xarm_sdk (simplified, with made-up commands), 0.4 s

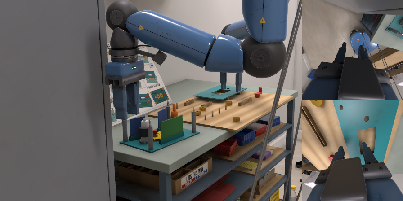R 440 -572 50, 0 0 -100, 99 -11 0, 57. L 371 289 173, 0 0 -100, 0 -100 0, 39. Base. Camera -204 1116 451, 51 -83 -24, -86 -51 -4
right.set_servo_cartesian([440.2, -571.6, 50.0, -179.9, -0.1, 83.8])
right.set_gripper_position(519)
left.set_servo_cartesian([370.7, 288.8, 173.3, -179.9, 0.1, 0.0])
left.set_gripper_position(350)
base.move(0.0, 0.0, 0.0)

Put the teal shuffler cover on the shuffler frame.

right.set_servo_cartesian([440.5, -570.9, 46.7, -179.9, 0.0, 83.8])
left.set_servo_cartesian([370.4, 289.1, 173.4, -180.0, 0.1, 0.0])
base.move(-0.1, 0.1, 0.0)
